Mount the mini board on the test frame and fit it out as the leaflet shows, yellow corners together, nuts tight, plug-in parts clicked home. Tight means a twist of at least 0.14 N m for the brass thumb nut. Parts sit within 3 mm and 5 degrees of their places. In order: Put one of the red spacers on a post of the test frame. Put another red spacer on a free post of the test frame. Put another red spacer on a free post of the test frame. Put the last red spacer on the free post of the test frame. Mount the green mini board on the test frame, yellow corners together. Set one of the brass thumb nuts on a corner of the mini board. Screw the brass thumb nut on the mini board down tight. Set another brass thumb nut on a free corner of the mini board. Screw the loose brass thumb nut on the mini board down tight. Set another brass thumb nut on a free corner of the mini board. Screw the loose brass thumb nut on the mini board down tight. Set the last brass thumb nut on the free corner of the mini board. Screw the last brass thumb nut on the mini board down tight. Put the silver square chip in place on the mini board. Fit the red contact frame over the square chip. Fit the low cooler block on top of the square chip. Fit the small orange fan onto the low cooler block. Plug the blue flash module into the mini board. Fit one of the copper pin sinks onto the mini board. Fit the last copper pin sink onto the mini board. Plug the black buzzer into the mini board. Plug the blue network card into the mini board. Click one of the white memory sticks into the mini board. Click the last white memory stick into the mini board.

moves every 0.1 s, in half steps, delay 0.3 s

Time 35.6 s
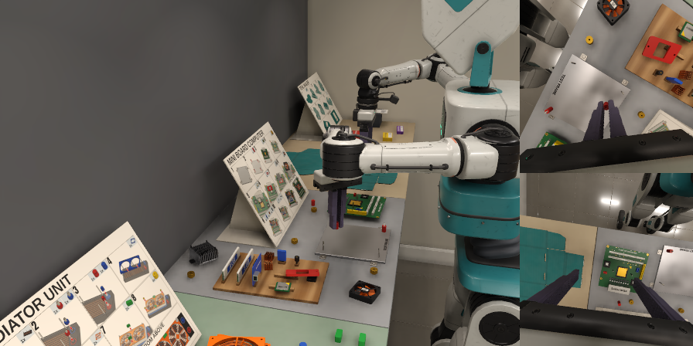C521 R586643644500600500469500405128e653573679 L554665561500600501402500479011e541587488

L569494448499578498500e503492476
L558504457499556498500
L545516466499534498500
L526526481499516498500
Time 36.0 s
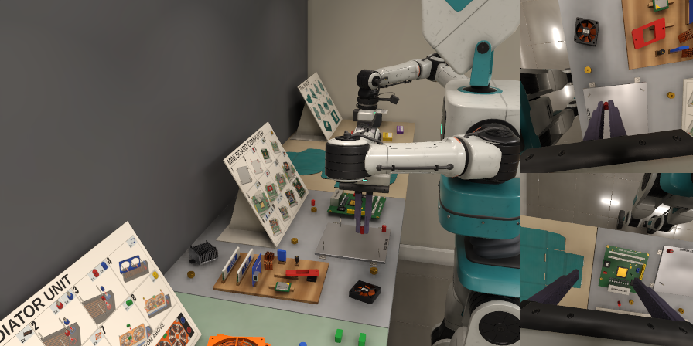C521 R586643644500600500469500405128e653574679 L570663549500600500409500542011e542584480

L510526494
L503516500
L500506500
hold
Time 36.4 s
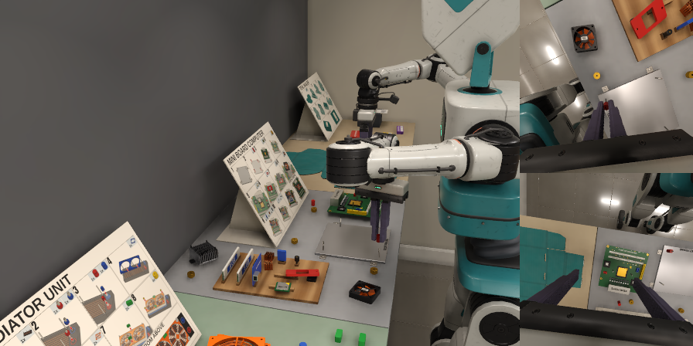C521 R586643644500600500469500405128e652573679 L577667545501600500417501556011e542587479

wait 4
L500502500501500502500
L501504502
L501508502501498502500
L501510502
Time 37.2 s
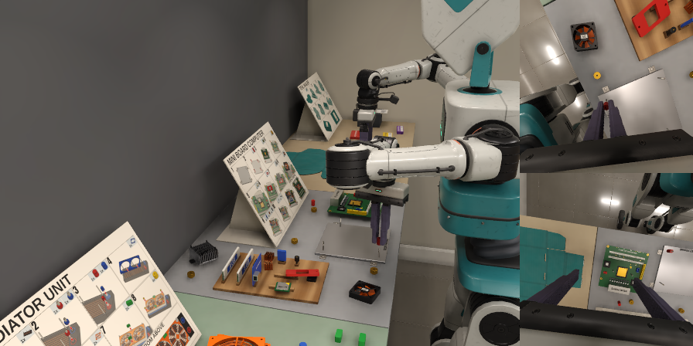C521 R586643644500600500469500405128e652573679 L577668545501600500417501555011e542587479

L501510502500500500500
L500510500
L500510500
L500510500
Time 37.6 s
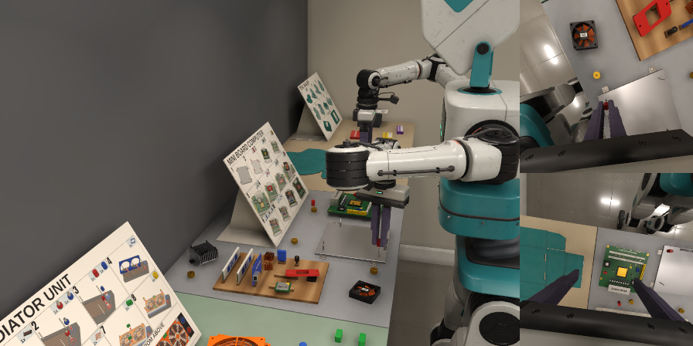C521 R586643644500600500469500405128e652573679 L577670545500600501416499555011e542589480

L500510500
L500510500
L500510500
L500510500
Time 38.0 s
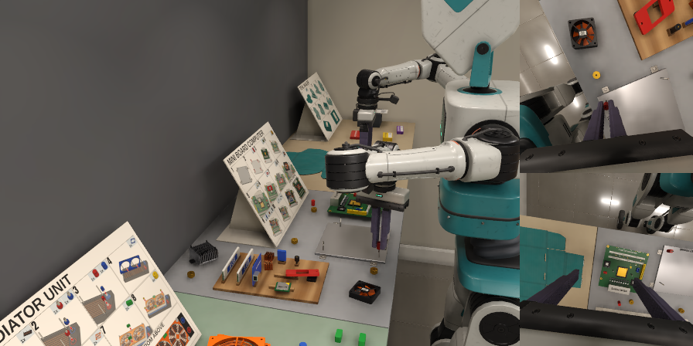C521 R586643644500600500469500405128e652573679 L577672545500600500416500555011e542590480

L500510500
L500510500
L500510500
L500510500
